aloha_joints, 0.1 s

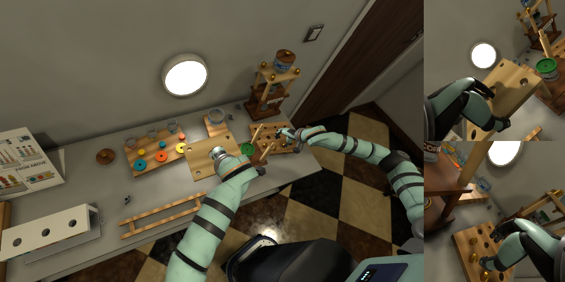R joints 41 60 -39 100 64 -79 72, 546 -306 160, -1 0 -100, 100 -9 -1, 39, tips 12 13 104, 20 65 105, 5 66 105. L joints 95 53 -70 98 96 -85 80, 558 88 371, 0 0 -100, -97 25 0, 28, tips 12 -10 104, 12 -64 105, 6 -37 53. Torso joints 289. Base. Camera 390 287 965, 37 -34 -87, -58 -81 7
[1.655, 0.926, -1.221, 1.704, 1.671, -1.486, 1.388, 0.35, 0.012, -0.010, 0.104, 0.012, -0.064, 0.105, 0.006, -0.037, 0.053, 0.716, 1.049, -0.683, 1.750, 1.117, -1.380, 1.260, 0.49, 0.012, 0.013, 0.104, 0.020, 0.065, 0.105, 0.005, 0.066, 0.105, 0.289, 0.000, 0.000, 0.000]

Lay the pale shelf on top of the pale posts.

[1.724, 0.792, -1.245, 1.640, 1.673, -1.528, 1.482, 0.16, 0.014, -0.032, 0.101, 0.015, -0.043, 0.100, 0.006, -0.037, 0.054, 0.716, 1.049, -0.682, 1.751, 1.117, -1.379, 1.259, 0.49, 0.013, 0.013, 0.104, 0.020, 0.065, 0.105, 0.005, 0.066, 0.105, 0.289, 0.000, 0.000, 0.000]
